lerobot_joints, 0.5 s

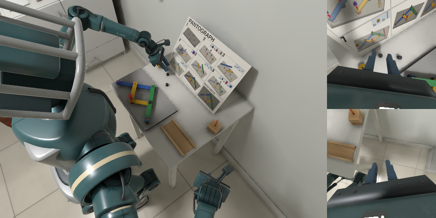R joints 55 104 -81 133 -107 37 10, 343 -367 115, 46 20 -87, 42 -91 1, 24. L joints 86 54 -110 93 -91 37 -5, 545 230 68, 36 -35 -86, -70 -72 0, 30. Torso joints 369. Base. Camera 119 -406 928, 26 43 -87, 82 -57 -4
{"right_j1.pos": 55.1, "right_j2.pos": 104.3, "right_j3.pos": -80.9, "right_j4.pos": 132.6, "right_j5.pos": -107.3, "right_j6.pos": 36.6, "right_j7.pos": 10.4, "right_grip.pos": 22, "left_j1.pos": 86.2, "left_j2.pos": 53.9, "left_j3.pos": -109.8, "left_j4.pos": 93.5, "left_j5.pos": -91.2, "left_j6.pos": 37.2, "left_j7.pos": -5.3, "left_grip.pos": 27, "t1.pos": 369.1, "forward.pos": 0.0, "left.pos": 0.0, "turn_left.pos": 0.0}

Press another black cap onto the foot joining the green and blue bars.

{"right_j1.pos": 55.1, "right_j2.pos": 104.3, "right_j3.pos": -80.8, "right_j4.pos": 132.6, "right_j5.pos": -107.4, "right_j6.pos": 36.6, "right_j7.pos": 10.5, "right_grip.pos": 22, "left_j1.pos": 80.7, "left_j2.pos": 50.1, "left_j3.pos": -110.4, "left_j4.pos": 88.3, "left_j5.pos": -93.0, "left_j6.pos": 32.6, "left_j7.pos": -6.2, "left_grip.pos": 27, "t1.pos": 369.1, "forward.pos": 0.1, "left.pos": 0.2, "turn_left.pos": 0.0}
